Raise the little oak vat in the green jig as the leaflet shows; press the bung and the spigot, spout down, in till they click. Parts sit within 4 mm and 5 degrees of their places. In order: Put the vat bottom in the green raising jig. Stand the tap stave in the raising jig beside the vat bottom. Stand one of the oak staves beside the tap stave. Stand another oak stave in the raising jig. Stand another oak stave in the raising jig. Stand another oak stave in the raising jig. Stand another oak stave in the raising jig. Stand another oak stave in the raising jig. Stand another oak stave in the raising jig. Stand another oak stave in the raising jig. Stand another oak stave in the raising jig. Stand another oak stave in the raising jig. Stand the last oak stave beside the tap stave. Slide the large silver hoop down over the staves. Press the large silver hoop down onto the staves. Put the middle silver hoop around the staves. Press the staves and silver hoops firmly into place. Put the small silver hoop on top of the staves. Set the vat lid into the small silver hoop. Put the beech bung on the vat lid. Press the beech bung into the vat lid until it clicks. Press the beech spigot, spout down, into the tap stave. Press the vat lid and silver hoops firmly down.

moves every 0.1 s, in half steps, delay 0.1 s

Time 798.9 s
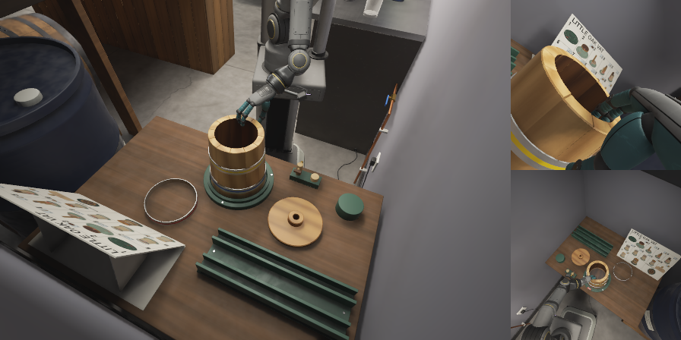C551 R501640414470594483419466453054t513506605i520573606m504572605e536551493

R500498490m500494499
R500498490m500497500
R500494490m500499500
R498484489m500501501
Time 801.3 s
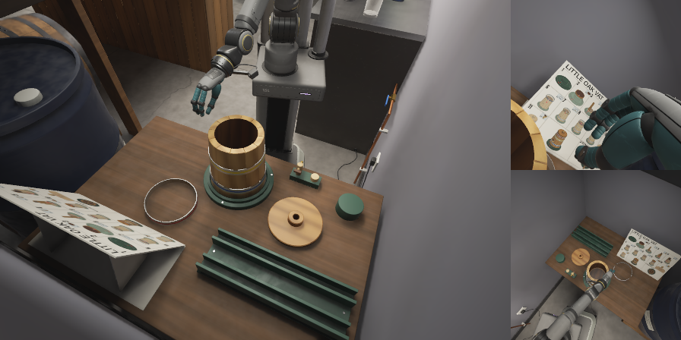C551 R467621402475588460447453429019t513524604i520555605m505554605e526550498

R422536483491464505500m500501500
R420544481489462504500
R420572481489460504500
R424608482489460504500
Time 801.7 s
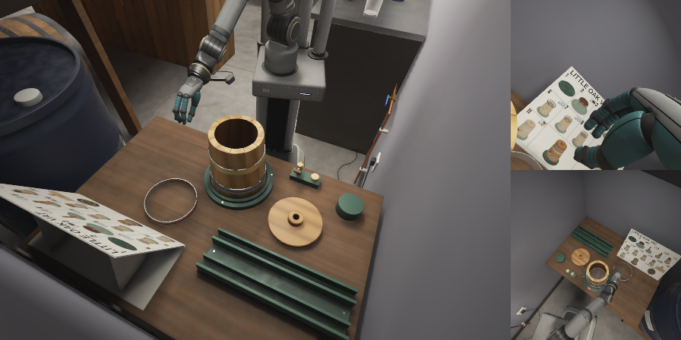C551 R454626399480586452463448423021t513523605i520555605m505555605e514554492

R432642485489462504500
R441660489489464506500
R451660490489466506500
R459650493491470507500
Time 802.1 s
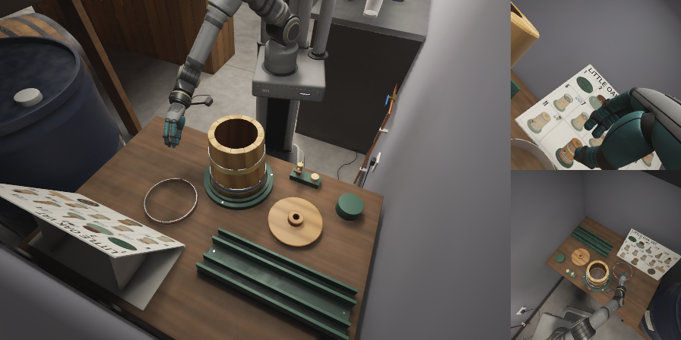C551 R443649396489582444481443420021t513523605i520555605m505556605e495569483

R470630495493478505500
R484610497
R494592499
R500578500
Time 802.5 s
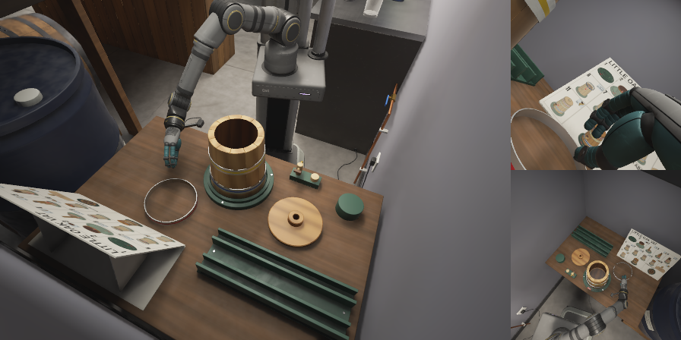C551 R438670395494580440492440420021t513523605i520555605m505556605e482589477

R500554500
R502530498
hold
hold
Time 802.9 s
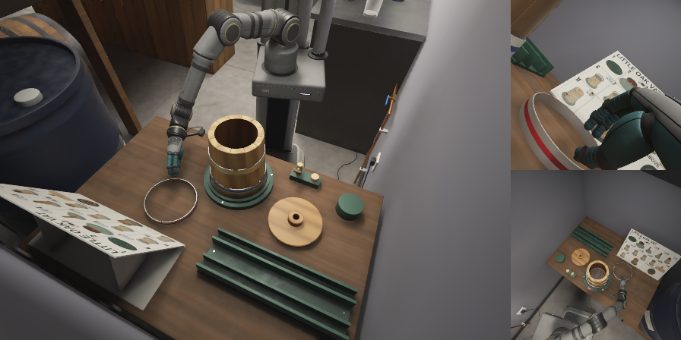C551 R438679395494580440493440420021t513523605i520555605m505556605e480598475

hold
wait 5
R500518500
R500536500
R500552500
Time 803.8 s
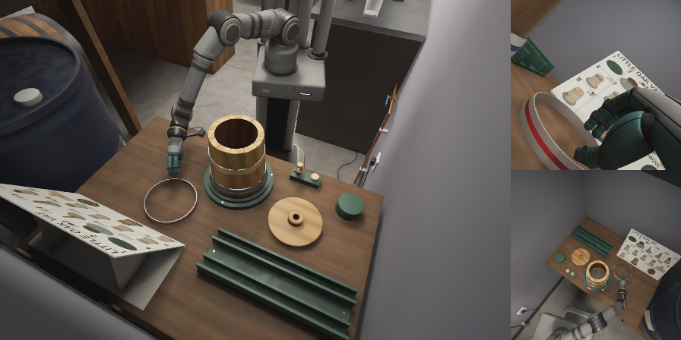C551 R438679395494580440493440420021t513523605i520555605m505556605e480598475

R500552500
R502536500
R502518500
R502508500t500499500
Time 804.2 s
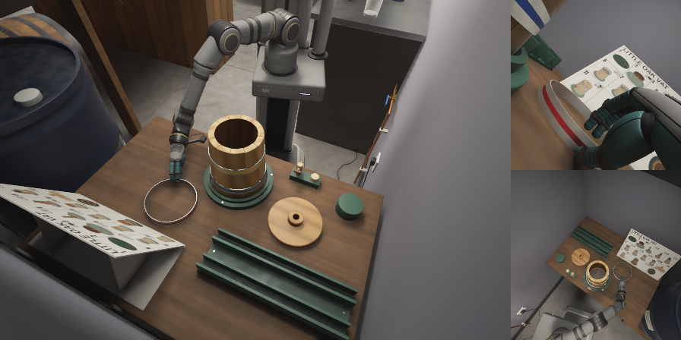C551 R438687395494580440493440420020t513524605i520555605m505556605e479605475

Rt500502500i500498500m500497500
Rt500504500i500496500m500495500
Ri500496500m500495500
Rt500503500i500495500m500495500
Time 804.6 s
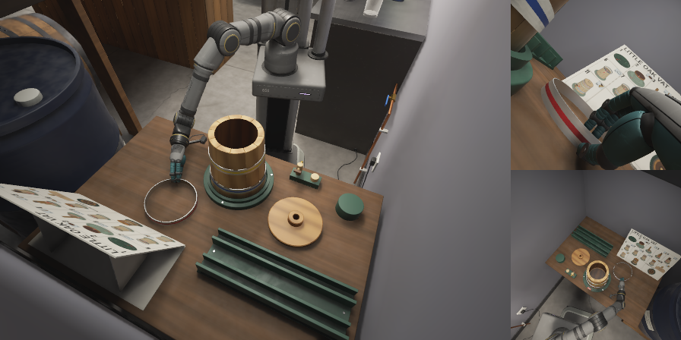C551 R438688395494580440493440420011t513529604i520553605m505552605e479606475

Rt500502500i500495500m500495500
Rt500499500i500499500m500499500
Rt500503499i500499499m500499499
Rt501506498i499499499m500498498
R500496500t501508498i499497499m500496498
R500476500t501508497i499496499
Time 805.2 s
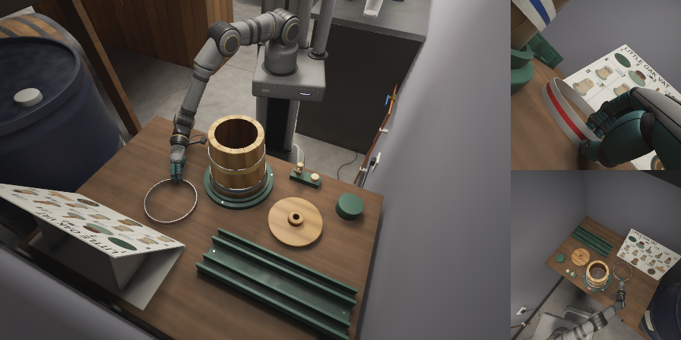C551 R439689395494580440493440420005t513531604i520549605m505548605e479606475

R500454500t501508497m499495498
R500434500t501509497i500495499
R500426500t501509497i500495498m499494497
R500426500t501510497i499493498
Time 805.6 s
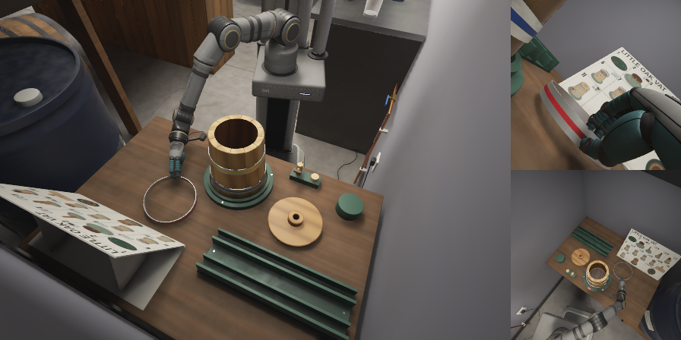C551 R438683395494580440493440420004t513533603i520549605m505548605e480601475

R500432500t501511496i498492497m500493497
R500454500t501512495
Rt502513495i499492497m500492496
Rt502515494i499491496
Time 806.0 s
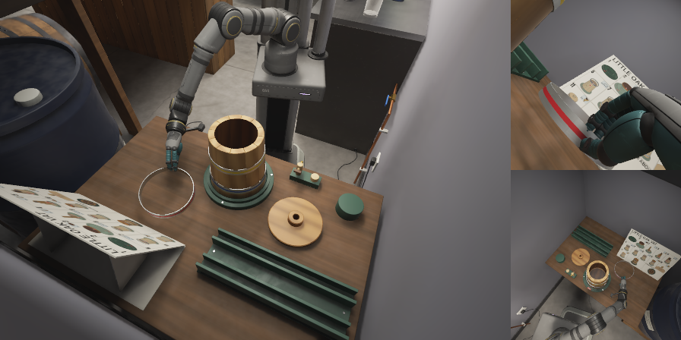C551 R438672395494580440493440420003t513533603i519548605m505548605e482592476

Rt502515494m499491495
hold
R500498500498500500500
R498480500498498500500
